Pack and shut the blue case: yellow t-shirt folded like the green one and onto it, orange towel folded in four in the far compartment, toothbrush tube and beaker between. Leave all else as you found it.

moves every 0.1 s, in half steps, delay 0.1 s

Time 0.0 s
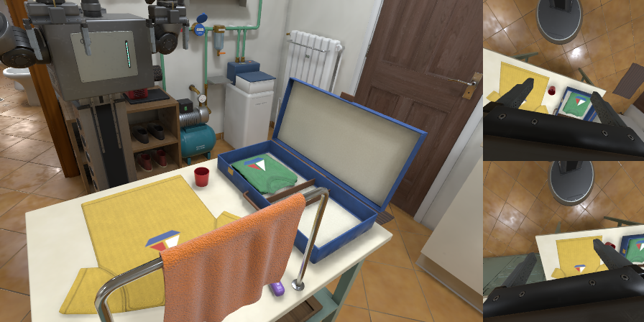C533 R380552453500600500576500565110e323488427 L442553501500600500576500565110e456471567

hold
B501500503
B503500509
B506500519
B508500530
B511500540
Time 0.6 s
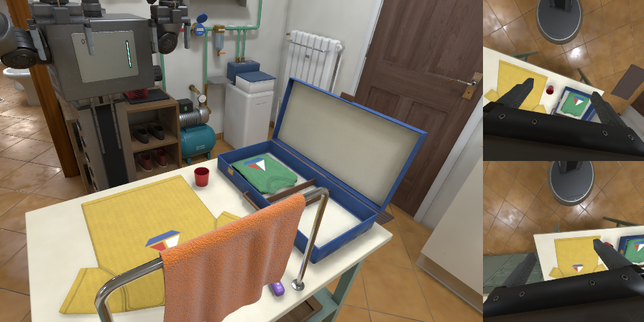C533 R386552453501600500573500568110e330488424 L445553503500600500573500569110e456471570

R504500502e496494506 L504500502 B514501549
Re495492508 B517501557
L502500502 B518501564
B520501570
R502500500 B522502576
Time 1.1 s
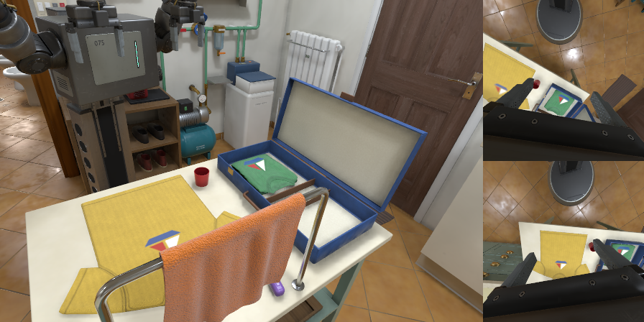C533 R411552455500600500557500582110e361487416 L459553516500600500557500582110e455471585

B524502580
Re494494504 B525502584
B525502584
L500500504 B524502585
B525502587
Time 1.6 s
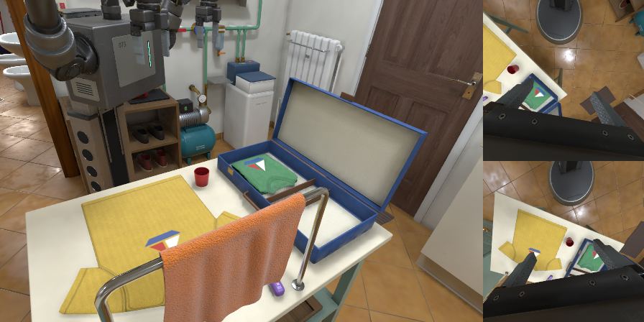C533 R445552466500600500531500595110e407487415 L473553539500600500531500595110e450471603

L498500502 B525502585
B524502582
B522502578
B521502572
B520502566
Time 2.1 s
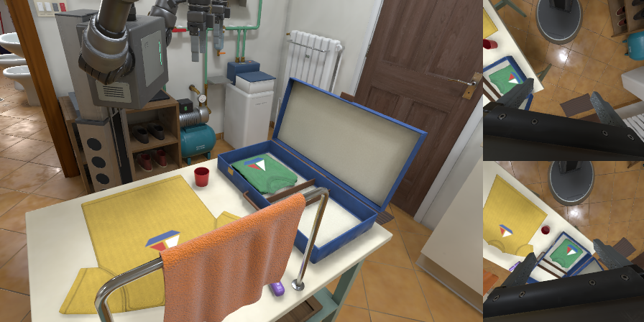C533 R474552487500600500503500600110e452487427 L480553565500600500503500600110e439471619

B518501559
B514501549
Re506506500 B512501542
L498498496 B510501535
B507501524
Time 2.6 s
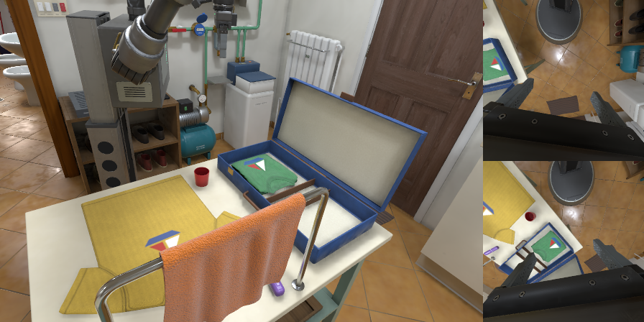C533 R487552503500600500485500599110e477487440 L480553580500600500485500599110e431471627

B503501513
R498500496e510508499 B501501503
Re510508499 L498498496 B501501496
B502501489
B503501482
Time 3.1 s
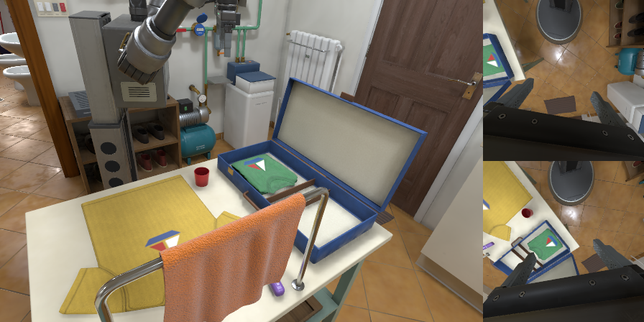C533 R489552503500600500484500599110e481488441 L481553581500600500484500599110e431471628

R502500500 B504500474
B506500467
L500500498 B507500461
B508500456
R500500498 B509500449
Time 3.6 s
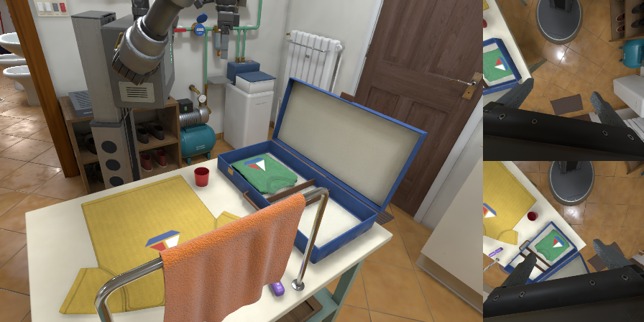C533 R488552493500600500496500600110e472488432 L489553571500600500496500600110e445471623

L500500498 B510500444
B511500438
L500500498 B512500433
B513500429
R500500498 B513500423
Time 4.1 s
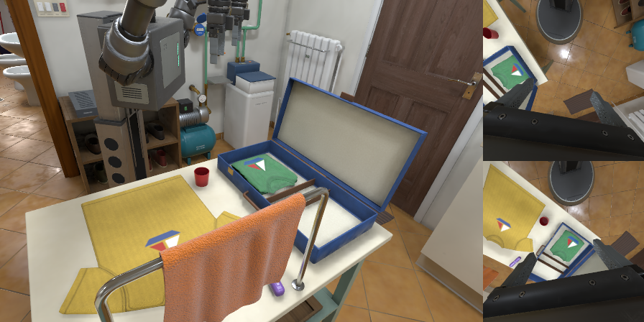C533 R482552475500600500517500598110e454488418 L501553551500600500517500599110e468471611

B514499418
R498500498 B515499415
B516499413
L500500498 B516499410
B516499408
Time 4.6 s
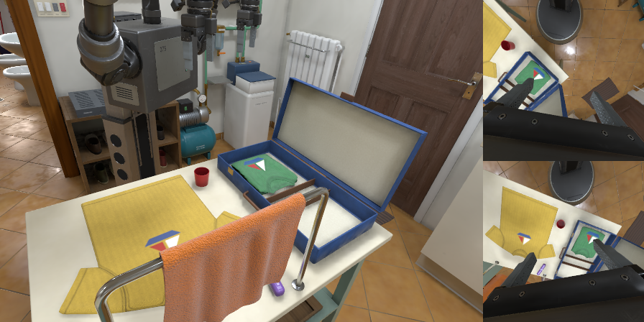C533 R469552453500600500545500589110e426488407 L509553521500600500545500589110e495471587

B516499407
B517499405
B517499404
B517499403
B517499405
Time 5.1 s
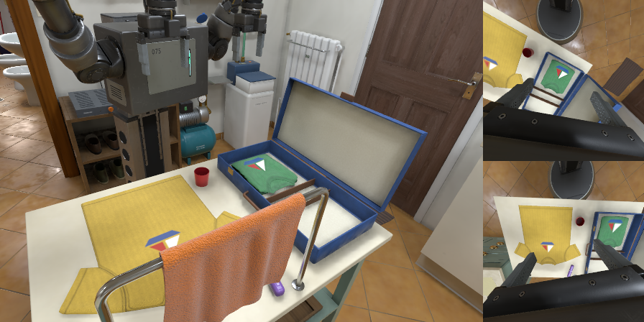C533 R449552434500600500571500571110e393488404 L507553486500600500571500571110e515471554

B517499406
B516499409
B516499410
B516499412
B515499416
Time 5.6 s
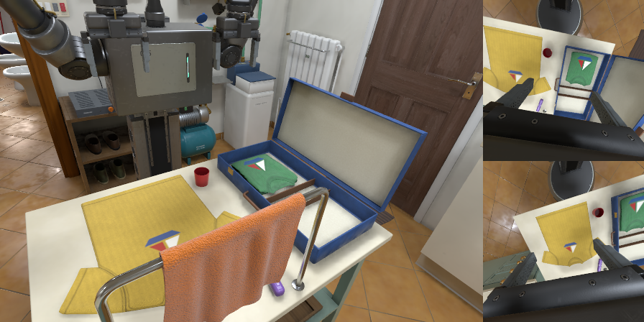C533 R423552423500600500589500546110e361488411 L495553454500600500589500546110e524471516

B514499420
B513499423
B513499429
B512499434
B511499440
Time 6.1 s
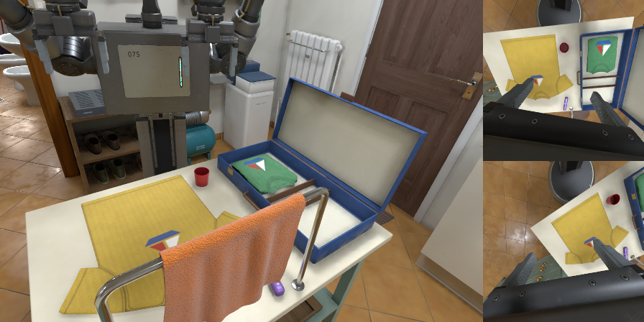C533 R401552420500600500598500522110e338488425 L478553432500600500598500522110e522471485

L502500502 B510499444
B509499451
B508499457
R502500500 B507500465
B506500470
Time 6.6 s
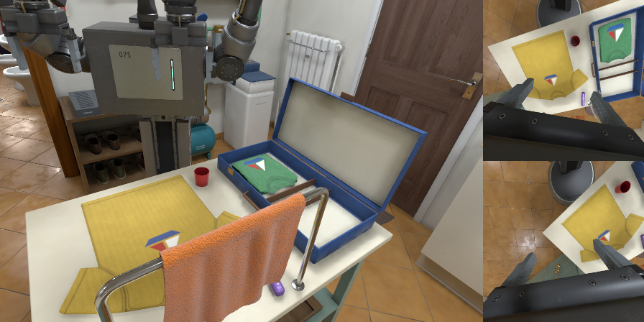C533 R386552421500600500600500505110e325488436 L464553421500600500600500505110e516471465

L502500500 B504500477
B503500484
L502498502 B502500492
R502498502
hold
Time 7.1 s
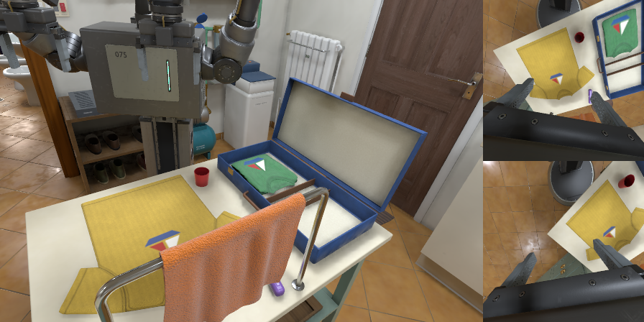C533 R382552422500600500600500500110e322488440 L460553417500600500600500500110e514471459

hold
hold
hold
R504506502500504500460 L502504496500492500460
R512512503500508500460e506496502 L505512492500484500460e508510479
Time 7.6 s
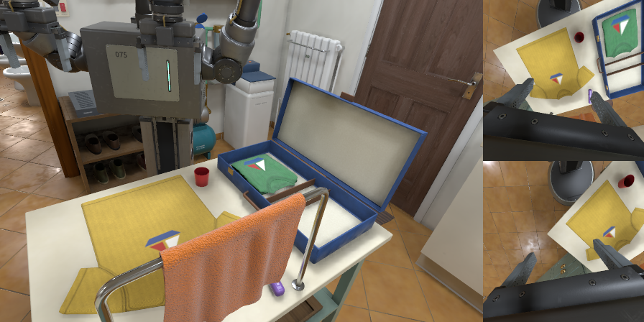C533 R383552422500600500600500499105e322488440 L460553417500600500600500502110e514471459

R520518504500514500460e510490505 L509520485500474500460e515518465
R527524506500518500460e515488507 L513524481500468500460e518524454
R529528506500520500468e518490501 L514526479498464498460e518526454
R527528506500520500500e517496493 L514528479498464498474
R525528508500522500500 L511528481498464498500
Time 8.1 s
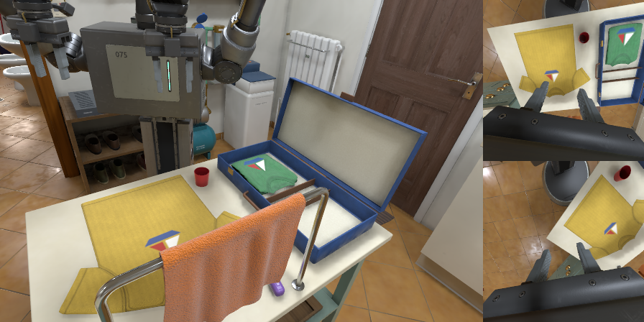C533 R389558423500600500599500484044e326486440 L463559413501600499596500528044e518477450

R525528508500522498500 L511528481498464500500
R525528508500522498500 L511528481498462500500
R525528506500520500500 L513528481498462500500
R527528508500520500500 L512528479498464500500
R527530508500522500500 L515528481498464500500
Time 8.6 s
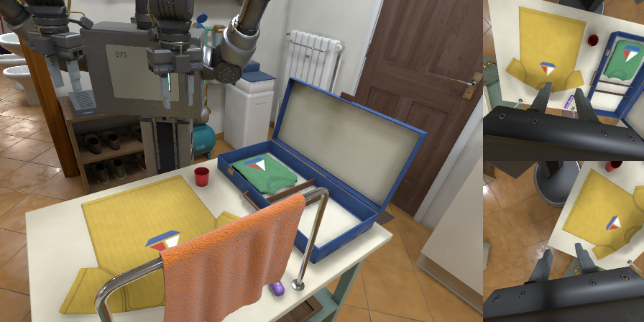C533 R395566425500600500594500466044e331488434 L466566408501600498582500557044e519480444

R527530508500522498500 L513530481498462500500
R525530506500522498500 L511528481498462500500
R523528508500522500500 L511530481498464500500
R523530508500524500500 L513528481498464500500
R525530508500524500500 L513530481498464500500e501512482
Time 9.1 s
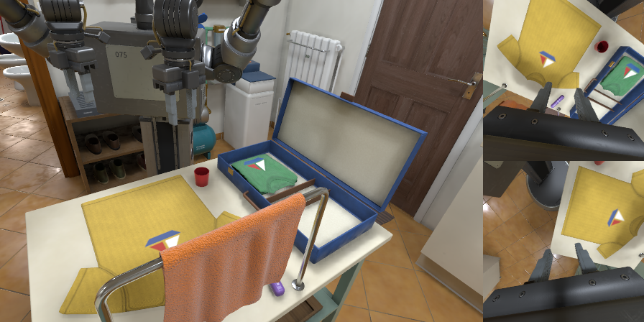C533 R401573427500600500586500449044e338490428 L469573403502600497560501580044e521485438

R525530508500522500500 L513530481498462500500
R523530508500522500500 L511530481498464500500
R523530508500524498500e529508486 L513530481498464500500
R523530508500524498500 L513530481496464500500
R523530506500524500500 L513530481496462500500
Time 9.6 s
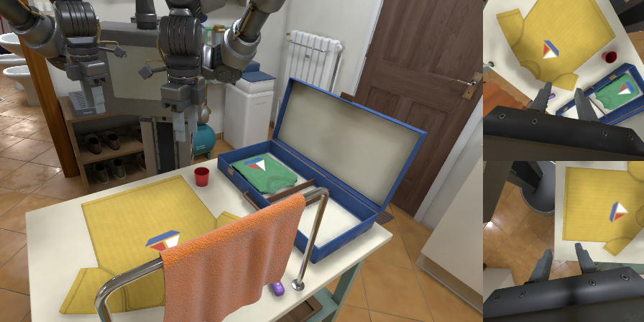C533 R407581429500600499574500432044e346493424 L472581398503600496532503595044e521489433

R521530508500524500500 L511530481496462500500
R521530508500524500500 L513530481498464500500
R521532508500524500500 L513530481498464500500
R521532508500524500500 L511530481496464500500
R521532508500524498500 L511530481496462502500
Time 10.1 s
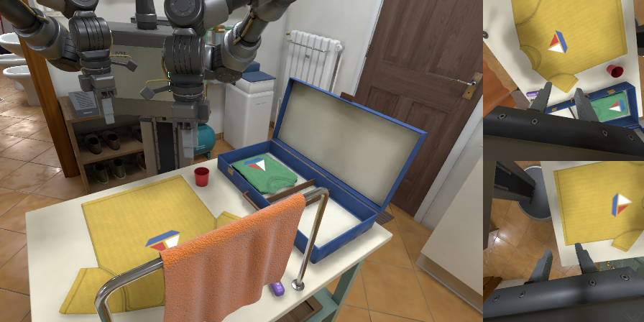C533 R412589431500600500558500418044e355496419 L475589393504600495500505600044e522494427

R521530510500524498500 L513532483496464502500e503518484
R521532508500524500500 L513532483498462502500
R521532508500524500500 L511532483498464500500
R519532509500526500500 L511530481496462500500
R519532511500526500500 L511532481496464500500e510532477
